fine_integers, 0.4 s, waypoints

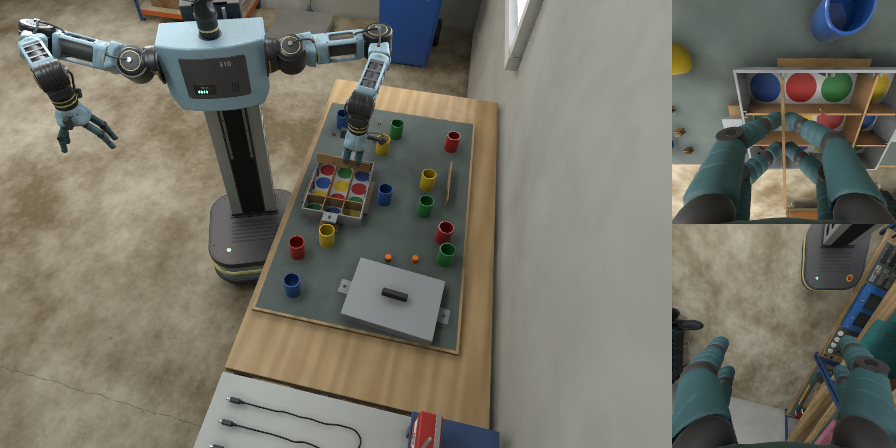R 296 -370 232, 0 0 -100, 0 100 0, 112, tips 19 -66 131, 19 66 131, -19 66 131, -19 -66 131. L 344 398 110, -3 -7 -100, 94 -35 0, 0, tips 19 6 131, 19 -8 131, -19 -7 131, -19 7 130. Base. Camera 1359 204 1135, -60 8 -80, 13 99 1
29643,-36969,23185,14,-31393,-16,11170,1858,-6584,13116,1857,6568,13122,-1857,6568,13122,-1857,-6568,13122,34437,39774,10984,25515,17618,-925,0,1892,582,13120,1857,-765,13119,-1857,-676,13057,-1857,682,13041,0,0,0

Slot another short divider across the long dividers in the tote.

29641,-36987,23183,13,-31406,-15,11170,1858,-6583,13117,1857,6567,13123,-1857,6567,13123,-1857,-6567,13123,34449,39929,9203,25619,17479,-949,0,1891,-624,12571,1857,1250,12040,-1857,1061,12053,-1857,-1020,12112,34,22,-8
